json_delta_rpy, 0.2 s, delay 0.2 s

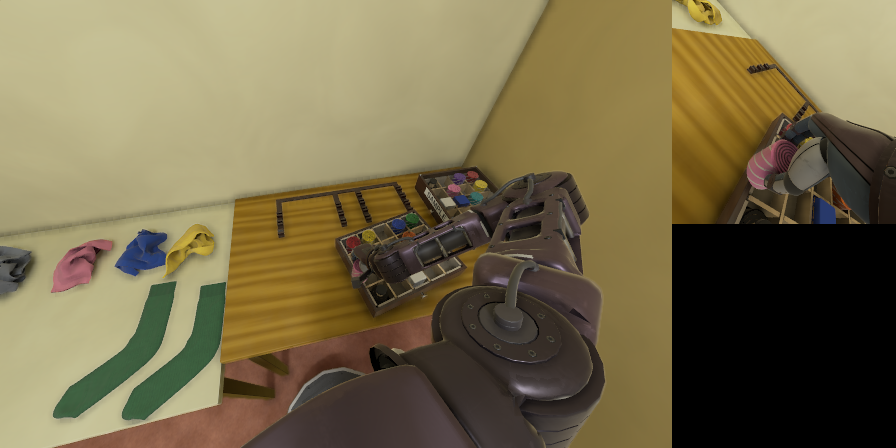R 342 -263 959, -1 1 -100, 98 -19 -1, 36, tips 13 14 105, 20 63 106, 5 63 106, -8 34 55, -18 33 49. Base. Camera 115 -43 1547, 54 -32 -78, -52 -85 0

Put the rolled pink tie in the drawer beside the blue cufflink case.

{"arm": {"position": {"x": -3.5, "y": -32.9, "z": -1.1}, "rotation": {"roll": -0.2, "pitch": -0.1, "yaw": -12.6}, "grip": 0.42}}
